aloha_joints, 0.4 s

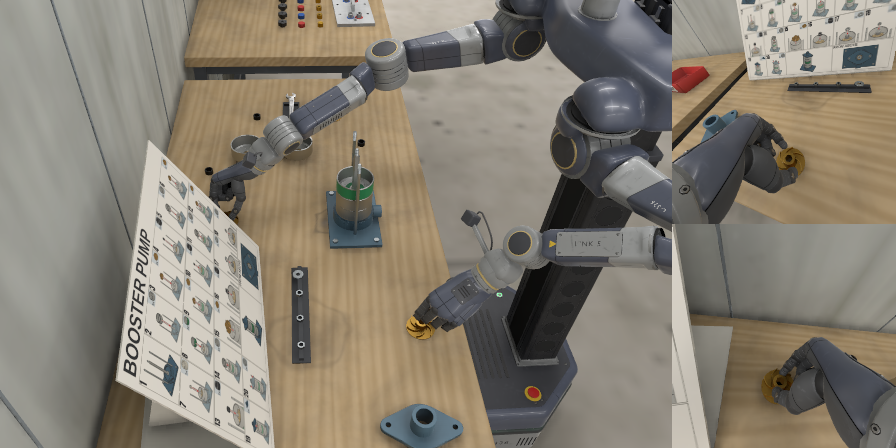R joints -5 75 -94 24 60 -39 77, 757 -1 33, 15 36 -92, 92 -40 0, 9, tips 15 30 124, 16 63 125, 7 44 66, -10 41 58, -22 40 53. L joints 105 90 -133 132 7 -37 114, 339 314 55, 22 -33 -92, -82 -57 1, 19, tips 15 -23 125, 15 -70 125, 6 -44 74, -10 -40 66, -21 -39 59. Torso joints 550. Base. Camera 586 985 959, -6 -71 -70, -100 7 2
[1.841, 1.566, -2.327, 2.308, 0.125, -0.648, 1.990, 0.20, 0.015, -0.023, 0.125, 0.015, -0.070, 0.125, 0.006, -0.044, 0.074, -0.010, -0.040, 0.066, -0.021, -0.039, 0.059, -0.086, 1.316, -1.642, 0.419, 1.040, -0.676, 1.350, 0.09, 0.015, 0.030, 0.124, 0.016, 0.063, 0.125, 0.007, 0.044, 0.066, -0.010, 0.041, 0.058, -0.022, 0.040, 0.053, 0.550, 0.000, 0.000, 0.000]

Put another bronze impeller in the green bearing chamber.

[1.842, 1.567, -2.328, 2.309, 0.125, -0.647, 1.990, 0.20, 0.015, -0.022, 0.124, 0.015, -0.070, 0.125, 0.006, -0.043, 0.074, -0.010, -0.040, 0.066, -0.021, -0.039, 0.059, 0.093, 1.476, -1.737, 0.906, 0.923, -0.956, 1.746, 0.00, 0.016, 0.039, 0.122, 0.017, 0.053, 0.122, 0.007, 0.045, 0.063, -0.010, 0.041, 0.056, -0.021, 0.041, 0.052, 0.550, 0.000, 0.000, 0.000]
